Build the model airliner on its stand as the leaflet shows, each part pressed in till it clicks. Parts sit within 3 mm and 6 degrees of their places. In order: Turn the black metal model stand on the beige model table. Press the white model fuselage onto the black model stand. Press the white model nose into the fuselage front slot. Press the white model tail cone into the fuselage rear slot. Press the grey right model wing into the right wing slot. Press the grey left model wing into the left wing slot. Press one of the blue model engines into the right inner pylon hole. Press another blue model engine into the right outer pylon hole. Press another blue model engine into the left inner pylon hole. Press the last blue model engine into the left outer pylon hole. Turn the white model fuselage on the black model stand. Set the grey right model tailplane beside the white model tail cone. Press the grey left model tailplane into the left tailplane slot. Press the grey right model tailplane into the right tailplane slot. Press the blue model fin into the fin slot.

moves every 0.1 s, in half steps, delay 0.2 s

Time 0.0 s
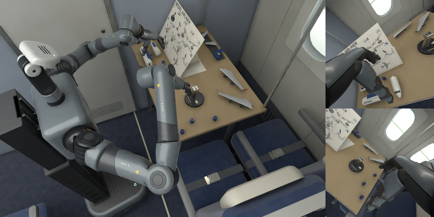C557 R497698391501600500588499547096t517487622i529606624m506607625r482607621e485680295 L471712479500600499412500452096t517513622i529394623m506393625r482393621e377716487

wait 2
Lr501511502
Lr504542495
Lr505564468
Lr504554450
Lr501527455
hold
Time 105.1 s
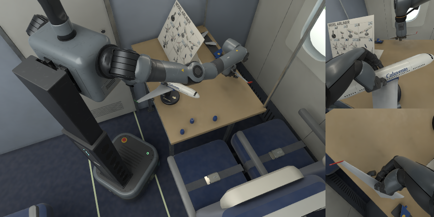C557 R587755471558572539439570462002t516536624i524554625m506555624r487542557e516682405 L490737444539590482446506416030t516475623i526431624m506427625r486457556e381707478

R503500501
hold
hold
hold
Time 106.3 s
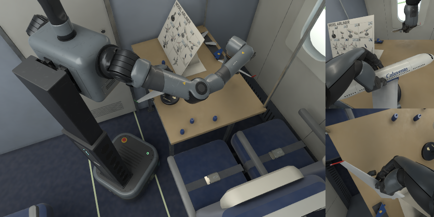C557 R579732460537567565454574450000t515539622i524553625m506555624r487542557e518680376 L490737444539590482446506416030t516475623i526431624m506427625r486457556e381707478

R446412481517448505500
R441416485517446505500
R440422492517446505500e493490469
R439428497517446505500
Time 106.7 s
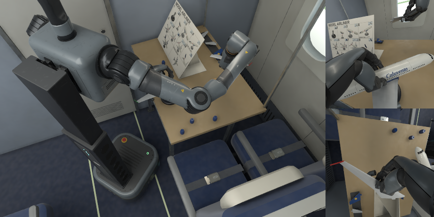C557 R565710456503558582476580444000t515539622i524553625m506555624r487542557e517675363 L490737444539590482446506416030t516475623i526431624m506427625r486457556e381707478

R436436500517446505500
R435442503517446505500
R434454507517446506500
R434462511517444506500
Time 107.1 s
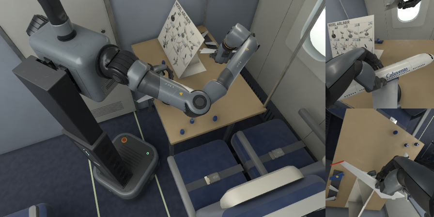C557 R551698456473549583493585447000t515539622i524553625m506555624r487542557e517674360 L490737444539590482446506416030t516475623i526431624m506427625r486457556e381707478

R433474516517446505500
R434484518518446504500e506496511
R433498520518446504500i497468480m500473482r500501499e507494512
R435512522517446505500e508494516
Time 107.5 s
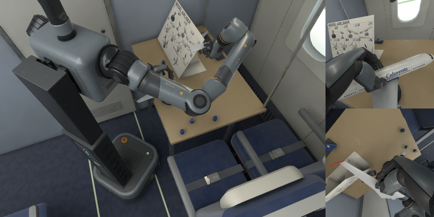C557 R535691458440538570509591459000t515539622i524553625m506555624r487542557e517674362 L490737444539590482446506416030t516475623i526431624m506427625r486457556e381707478

R437532525517448505500e506510528
R440552528517448505500
R448566527514456503500
R460570525511466502500
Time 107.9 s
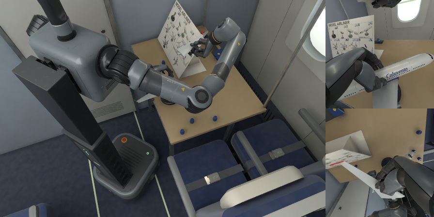C557 R520697463415528545519595477000t515539622i524553625m506555624r486543556e518676368 L490737444539590482446506416030t516475623i526431624m506427625r486457556e381707478

R472568521509474501500
R479564518506480500500
R487558516504488501500
R492552514503492501500
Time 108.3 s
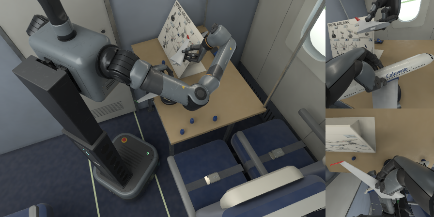C557 R513712467407525527522597488000t515539622i524553625m506555624r486543556e517682375 L490737444539590482446506416030t516475623i526431624m506427625r486457556e381707478

R494548513503492501500
R493546511502490499500
R491548512502492499500
R493548511504492499500t513549464
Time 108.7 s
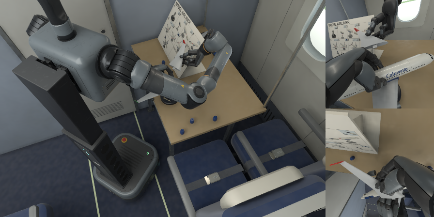C557 R511723469405523521522597491000t515539622i524553625m506555624r486543556e515686379 L490737444539590482446506416030t516475623i526431624m506427625r486457556e381707478

R493548509504492501500
R493548509503490501500
R490548508503490501500i497467479m500476483
R492542507504490499500
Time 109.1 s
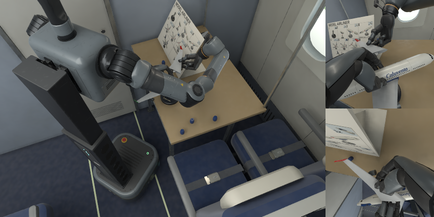C557 R509733471404522515522597495000t517538623i524554625m506553624r486543556e514689384 L490737444539590482446506416030t516475623i526431624m506427625r486457556e381707478

R495538504504490499500
R494530502504490501500
R496518501
R500506500500498500500
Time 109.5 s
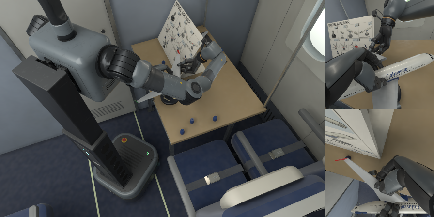C557 R507741472403522508522598500000t517538623i524554625m506553624r486543556e512691388 L490737444539590482446506416030t516475623i526431624m506427625r486457556e381707478

hold
hold
R500500500506500498500
R499500498514500497500
R499500496518500498500
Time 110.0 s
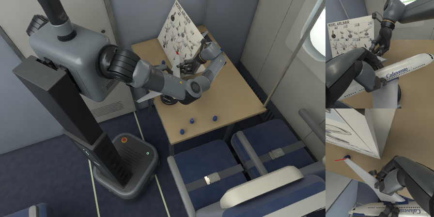C557 R507742472403522507522597501000t517538623i524554625m506553624r486543556e512691387 L490737444539590482446506416030t516475623i526431624m506427625r486457556e381707478

R498498494518500498500e488512473
R495498491512500498500
R493500488
hold
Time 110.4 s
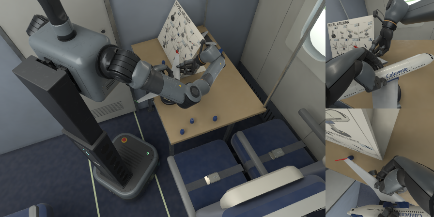C557 R506741471403524510525596513000t517538623i524554625m506553624r486543556e510693382 L490737444539590482446506416030t516475623i526431624m506427625r486457556e381707478

R499500498
hold
hold
R499502496
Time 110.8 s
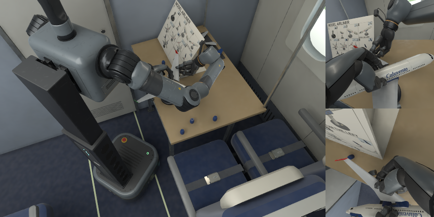C557 R506741470403524510525596513000t517538623i524554625m506553624r486543556e510693380 L490737444539590482446506416030t516475623i526431624m506427625r486457556e381707478

R497502492
R497502491i497466479m500476484
R494500489
R493500488
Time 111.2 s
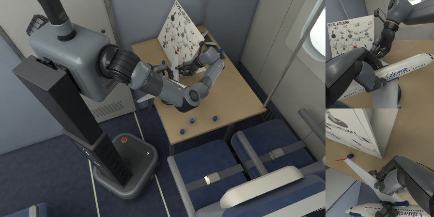C557 R505742468403524510525596513000t517538623i524554625m506553624r486543556e510693379 L490737444539590482446506416030t516475623i526431624m506427625r486457556e381707478

R493500488
R497500492
R499500498
hold
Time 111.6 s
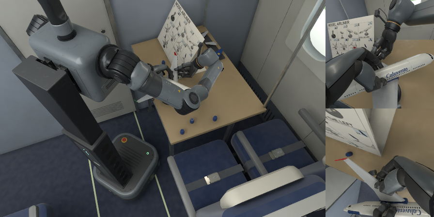C557 R503742466403524510525596513000t517538623i524554625m506553624r486543556e509693376 L490737444539590482446506416030t516475623i526431624m506427625r486457556e381707478

hold
R498500494502500499500 L503504509
R497500486 L506504515
R496500482 L507504519
R493502481t510548465i497465478 L508506523t508447471i498525491
R490504478t509549464i497468482m500474482 L507506525
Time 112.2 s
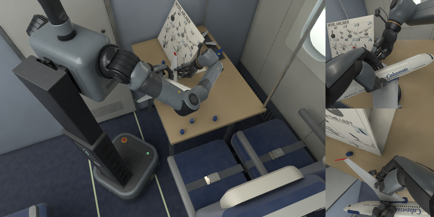C557 R503741465404524511526595515000t518539623i524554625m506554624r486543556e509693374 L490737444539590480445505416029t516478623i525435624m506430625r486457556e381707479

R489504476 L503508526t509443469i498523490m500526486
R488504474 L503514526t508445471i499517492m500521489
L503514526
hold
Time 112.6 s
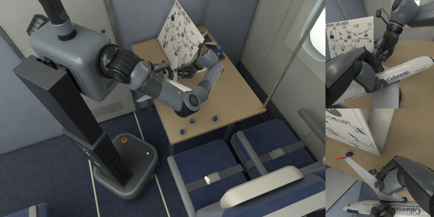C557 R504741464404525512526595516000t519541622i524556626m506555625r486543556e509693372 L491736445539590480444505417025t516481624i525442622m506436623r486457556e381707479

hold
R491506486 L499514515
R494504496 L496514506
R497504503496498501500 L495514498
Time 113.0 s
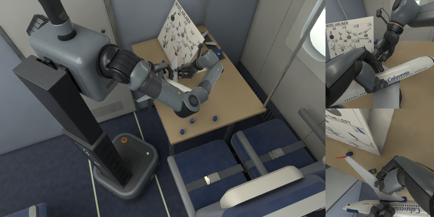C557 R503741464404525512526595516000t519541622i524556626m506555625r486543556e509693373 L491736445539590480445506417025t516481624i525442622m506437623r486457556e381707479

R499502509 L493514494
R501502508 L496516495t507450474i498520491m500525487r500500501
R503502509 L499518496t506455476i498523489m500529484
hold
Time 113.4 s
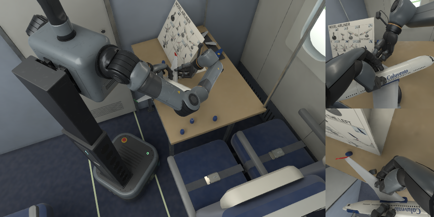C557 R503741465404524510526596514000t518540622i524556626m506555625r486543556e509693375 L490735444540590483446508416019t518469621i525437624m506430625r486457556e381707478

Li498521491m500528486
R501502508
Lt506458475i498522490m500529485
Rt507540475i498474487m500479487 Lt506458476m500528485
Rt502515494i499491496m500492496 Lt503469486i499513494m500520490r500501502
Rt500499500i500501500m500501500 Lt500497500i501495500m500502497r500501505
Rt500499500 Lt499519503i502483501m500489499r500503507
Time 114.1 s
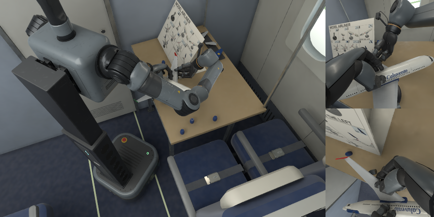C557 R503741465404524510526596514000t518540622i524556626m506555625r486543556e509693375 L490735444540590483446508416019t518468621i525436624m506429626r486457557e381707478

R501500508t500499500i500502500m500502500 L501520504t498524502i502481501m500488499r500502507
Rt501499500i500502500m500502500 Lt498526502i502481501m500488500r500501505
Rt501496499i501507499m500505499r500499502 L503502501t499513500i501492500m500494500r500500503
Rt500493500i501510499m500506500r500498505 Lt500503500i500499500m500499500
